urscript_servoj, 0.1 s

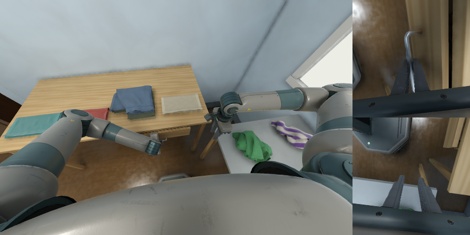R joints 65 59 -94 136 -114 83 -10, 371 -270 901, -7 0 -100, 100 -2 -7, 34. L joints 60 20 -125 110 16 -77 31, 457 78 708, 46 1 -89, 89 2 46, 11. Torso joints 813. Base. Head -9 57. Camera 127 -12 1524, 53 -8 -84, -15 -99 0
servoj([1.1429, 1.0299, -1.6446, 2.3784, -1.9817, 1.4427, -0.1708]) # right
rq_move(187) # right
servoj([1.0471, 0.3437, -2.1811, 1.9239, 0.2853, -1.3441, 0.5455]) # left
rq_move(234) # left
set_torso([0.813])
set_base([0.000, 0.000, 0.0000])
set_head([-0.1515, 1.0006])

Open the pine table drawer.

servoj([1.1423, 1.0300, -1.6450, 2.3804, -1.9835, 1.4431, -0.1688]) # right
servoj([1.0045, 0.3397, -2.1968, 1.9947, 0.2611, -1.4200, 0.5736]) # left
rq_move(255) # left
set_base([0.000, 0.000, -0.0001])
